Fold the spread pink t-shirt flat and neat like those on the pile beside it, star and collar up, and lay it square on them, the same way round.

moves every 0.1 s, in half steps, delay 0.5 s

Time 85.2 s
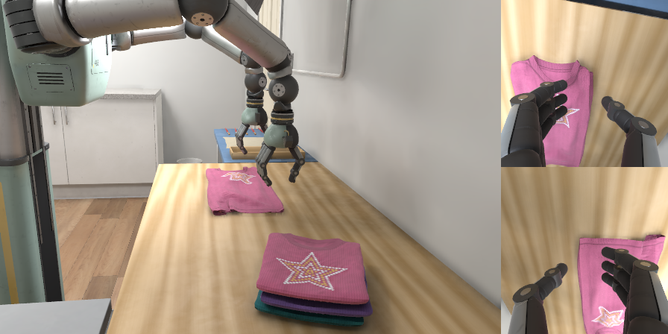C515 R523576505500600500404500473053t500464645i523535647m500535646r477535647e477471455 L505576588500600500596500527053t500537645i523465647m500465646r477465646e451470626

R490504534500466500500i500501500m500501500 L474504462500466500500t500502500m500498500r500498500
R489504536500466500500i500502500m500502500 L474504462500466500500
R490502534500466500500t500499500r500501500 L474504459500466500500i500499500
R492502535500464500500 L472504458500464500500
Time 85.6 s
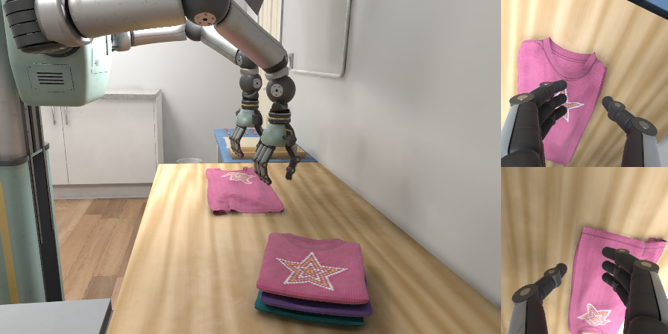C515 R521577511501600500412500453055t500463645i523535647m500535646r477536647e477471460 L501577581499600500588500547055t500537645i523464646m500465646r477465646e451472625

R489504536500462500500t500498500i500501500m500501500r500502500 L472502458500464500500t500502500i500498500m500499500r500499500
R489504536500464500500i500501500m500501500e495494544 L472502458500464500500
R491504537501464498500e496498540 L472504458500464500500m500498500r500498500
R491502537501464498500i500502500m500502500e497510534 L471504460500464500500e511502479
